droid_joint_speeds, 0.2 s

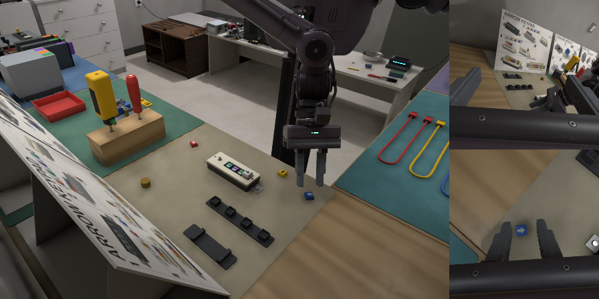R joints 103 8 -118 103 -55 -22 -15, 493 46 51, 46 14 -87, 29 -96 1, 32. L joints -7 77 8 99 -27 52 -95, 528 300 273, 44 -90 -7, -82 -43 39, 110. Torso joints 683. Camera 1012 -11 501, -77 -20 -60, -25 97 0

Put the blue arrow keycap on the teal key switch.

[-0.12, -0.07, -0.09, -0.10, 0.17, -0.12, -0.18, 0.71, -0.01, 0.00, 0.01, 0.00, 0.00, 0.00, 0.00, 0.00, 0.000]
